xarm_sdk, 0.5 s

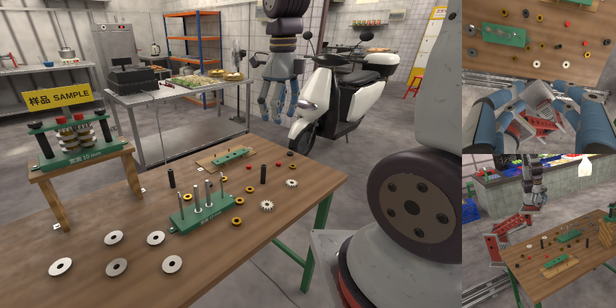R 408 -350 317, -2 0 -100, -61 -80 1, 45, tips 18 -31 147, 18 31 147, -18 31 147, -18 -31 147. Base. Camera 501 223 516, 5 -87 -49, -100 -5 -2
arm.set_servo_cartesian([407.9, -349.6, 317.3, 179.4, 0.8, -37.3])
arm.set_gripper_position(306)
arm.move_thumb(18.4, -30.7, 146.8)
arm.move_index(18.4, 30.7, 146.7)
arm.move_middle(-18.4, 30.7, 146.7)
arm.move_ring(-18.4, -30.7, 146.7)
base.move(0.0, 0.0, 0.0)

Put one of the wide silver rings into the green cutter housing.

arm.set_servo_cartesian([531.2, -324.2, 312.7, 180.1, 0.7, 5.9])
arm.move_thumb(18.4, -30.5, 147.1)
arm.move_index(18.4, 30.7, 147.1)
arm.move_middle(-18.4, 30.7, 147.1)
arm.move_ring(-18.4, -30.7, 147.1)
